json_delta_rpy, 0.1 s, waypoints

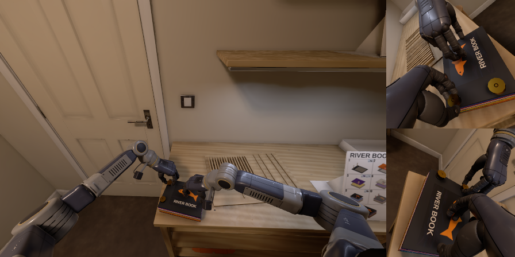R 442 -50 66, 0 0 -100, 55 83 0, 51, tips 15 14 124, 24 80 125, 7 80 125, -10 40 66, -22 39 59. L 530 64 67, 0 0 -100, 10 99 -1, 15, tips 15 -32 124, 24 -63 125, 5 -61 124, -10 -43 56, -22 -42 51. Base. Camera 119 -9 665, 82 -9 -57, -11 -99 0

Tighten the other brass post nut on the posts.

{"right": {"position": {"x": -1.0, "y": -1.1, "z": -8.2}, "rotation": {"roll": 0.2, "pitch": 0.4, "yaw": -0.2}, "grip": 0.58, "thumb": {"thumb_x": 0.4, "thumb_y": -1.7, "thumb_z": 0.1}, "index": {"index_x": 0.0, "index_y": -0.8, "index_z": 0.0}, "middle": {"middle_x": 0.5, "middle_y": 4.6, "middle_z": 1.2}, "ring": {"ring_x": -0.1, "ring_y": 0.1, "ring_z": -0.5}, "little": {"little_x": 0.2, "little_y": 0.0, "little_z": 0.0}}, "left": {"position": {"x": 0.2, "y": -0.5, "z": -0.6}, "rotation": {"roll": 0.1, "pitch": 0.0, "yaw": -1.8}, "grip": 0.01, "thumb": {"thumb_x": -3.5, "thumb_y": -27.5, "thumb_z": -11.2}, "index": {"index_x": -3.0, "index_y": 15.4, "index_z": -5.4}, "middle": {"middle_x": 0.5, "middle_y": 10.5, "middle_z": -5.1}, "ring": {"ring_x": -0.3, "ring_y": 0.6, "ring_z": 0.3}, "little": {"little_x": 0.7, "little_y": 0.8, "little_z": 0.6}}, "base": {"forward": 0.1, "left": 0.8, "turn_left": 0.0}}
